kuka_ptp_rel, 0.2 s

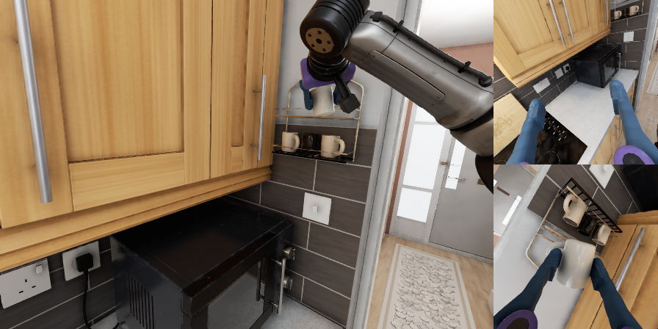R joints 157 29 -125 61 66 -107 49, 491 -475 385, 32 -86 -40, 87 43 -23, 45. L joints 37 67 40 121 -63 85 7, 316 355 214, 69 -70 -19, -71 -70 0, 100. Torso joints 299. Camera 306 40 332, 59 -78 -20, -79 -61 5

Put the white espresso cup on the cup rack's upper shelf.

R: PTP_REL {A1 0.16, A2 -0.67, A3 -0.61, A4 -2.26, A5 -3.21, A6 -0.06, A7 4.80}
R: GRIP(34.7)
L: PTP_REL {A1 0.00, A2 0.05, A3 -0.13, A4 0.01, A5 -0.03, A6 -0.11, A7 -0.01}
